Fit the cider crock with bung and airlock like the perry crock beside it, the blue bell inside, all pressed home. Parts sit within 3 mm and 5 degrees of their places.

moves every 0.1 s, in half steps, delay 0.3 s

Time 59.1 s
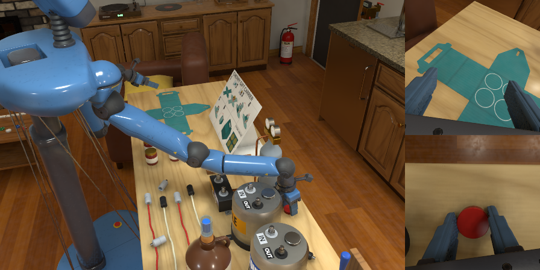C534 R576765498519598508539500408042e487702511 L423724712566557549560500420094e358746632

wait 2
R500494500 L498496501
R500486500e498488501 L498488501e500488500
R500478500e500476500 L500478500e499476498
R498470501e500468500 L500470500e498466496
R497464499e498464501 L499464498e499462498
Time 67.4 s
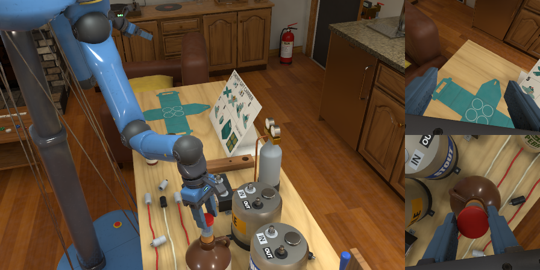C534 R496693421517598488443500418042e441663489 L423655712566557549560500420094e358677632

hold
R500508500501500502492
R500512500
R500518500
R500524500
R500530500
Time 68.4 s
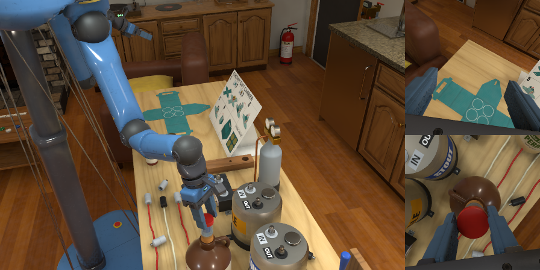C534 R496694422518598487443500418042e440663489 L423655713566557549560500420094e358677632

R500520500
R500510500
R498502501
R498494501
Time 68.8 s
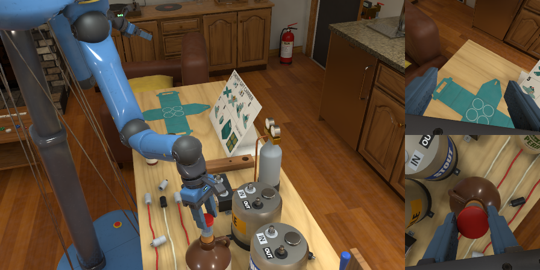C534 R495694422518597487443500418042e440663489 L422655713566557549560500420094e358677632

hold
hold
hold
R498494501500500500521
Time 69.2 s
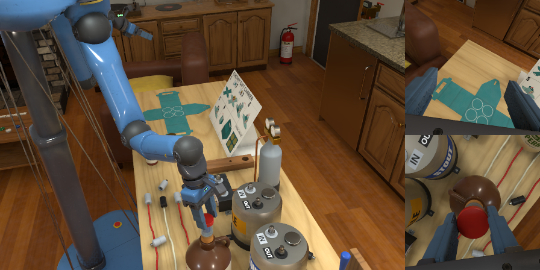C534 R496694421517598488443500418042e440663489 L423655712566557549560500420094e358677632

hold
hold
hold
R499496503
hold
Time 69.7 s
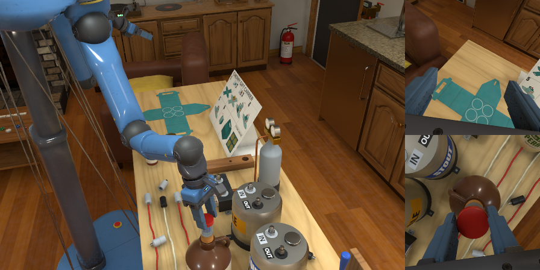C534 R495694422517598488443500418042e440663489 L423655712566557549560500420094e358677632

R498498501498500496500
R495494503497500493500
R486486509491500486500
R478478515486500480500
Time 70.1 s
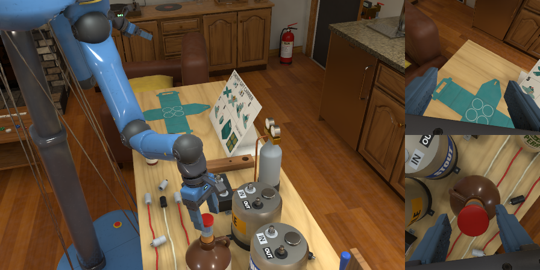C534 R495693422517598488443500418063e441663489 L423655713566557549560500420094e358677632

R472470520482500476500
R467468524481500474500
R464468526481500474500
R464470526482500471500
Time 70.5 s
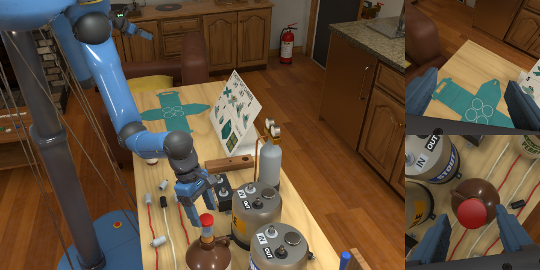C534 R493690423527595482443500418063e435667494 L423655712566557549560500420094e358677632

R466472525483500473500
R467474523484500476500
R471478518486500480500
R478486515489500485500
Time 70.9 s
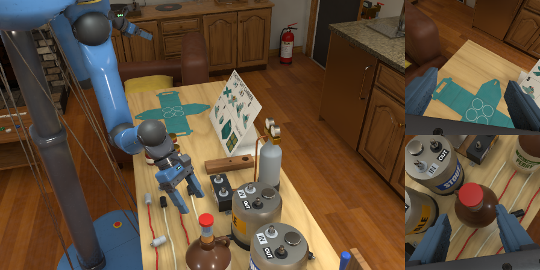C534 R485683429545583468443500418063e424674507 L423655712566557549560500420094e358677632

R489492510494500492500
hold
R499500498
hold
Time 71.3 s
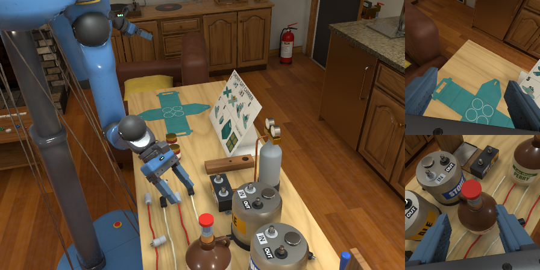C534 R479678433557572460443500418063e416677518 L423655712566557549560500420094e358677632

hold
hold
hold
hold
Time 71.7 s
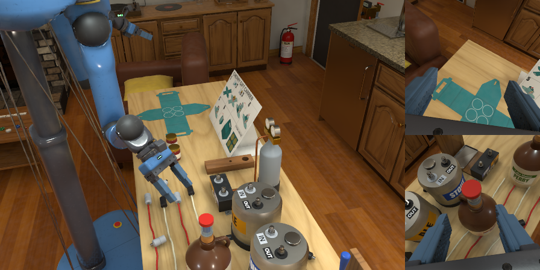C534 R478677434558571459443500418063e415677520 L423655712566557549560500420094e358677632

hold
hold
hold
hold
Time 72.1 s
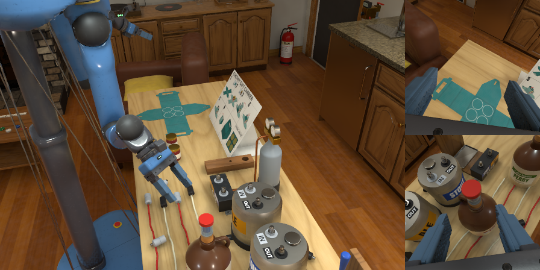C534 R478677434558571459443500418063e415677519 L423655712566557549560500420094e358677632

hold
hold
hold
hold
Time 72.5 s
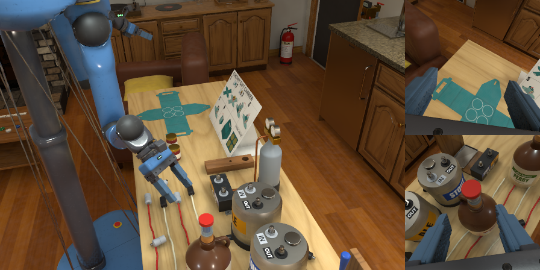C534 R478678434558571460443500418063e415677519 L423655712566557549560500420094e358677632

hold
hold
hold
hold
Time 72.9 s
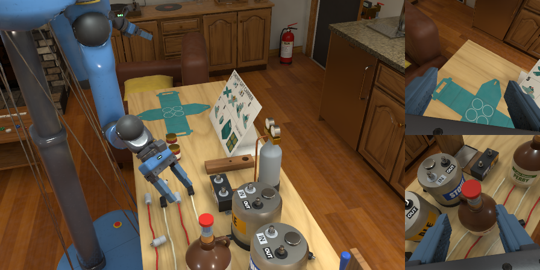C534 R478677434558571460443500418063e415677519 L423655712566557549560500420094e358677632

done
